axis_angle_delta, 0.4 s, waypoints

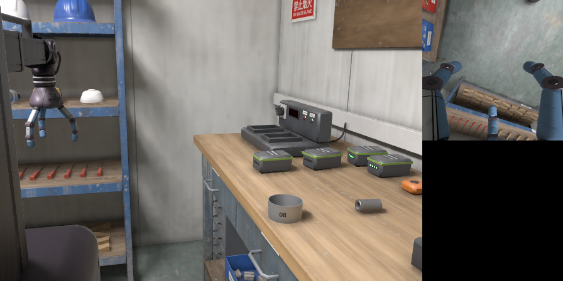R 863 -29 985, 0 0 -100, 6 100 0, 121, tips 0 -69 147, 59 34 147, -59 34 147. Camera -320 -255 1231, 95 -21 -22, -21 -98 0

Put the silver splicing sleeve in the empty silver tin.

position: -5.5 -11.1 0.0; rotation: 0.01 -0.01 -1.00 9.5; gripper: 9.2; thumb: 0.0 1.1 0.0; index: -1.6 -0.9 0.0; middle: 1.6 -0.9 0.0
